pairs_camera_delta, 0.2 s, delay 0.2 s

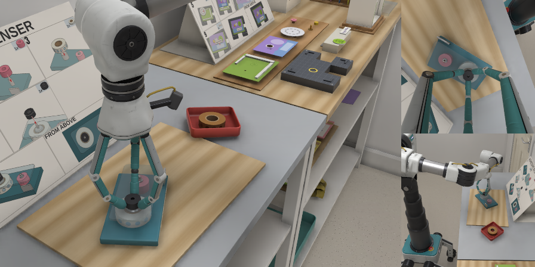R -113 109 788, -2 83 56, -3 56 -83, 22, tips 0 -17 198, 15 8 199, -15 9 199. Camera 592, 2 -83 -56

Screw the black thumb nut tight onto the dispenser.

position x=+0 y=+0 z=+0 rotation rx=-0.9 ry=+37.4 rz=+25.2 grip=-15 thumb thumb_x=+0 thumb_y=+10 thumb_z=-3 index index_x=-16 index_y=-7 index_z=-6 middle middle_x=+14 middle_y=-10 middle_z=-6
